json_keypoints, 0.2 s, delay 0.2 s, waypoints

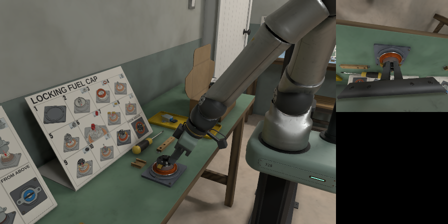R 300 -285 861, 11 -47 -87, 97 22 0, 9. Base. Camera 915 37 1327, -80 -44 -40, -49 87 1
{"arm": {"points": [287.0, -228.3, 965.8, 285.8, -288.4, 861.0, 313.6, -282.0, 860.9]}, "base": [0.0, 0.0, 0.000]}

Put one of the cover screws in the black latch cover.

{"arm": {"points": [286.4, -231.0, 964.8, 285.2, -290.9, 859.9, 312.6, -284.7, 859.8]}, "base": [-0.4, 0.0, 0.000]}
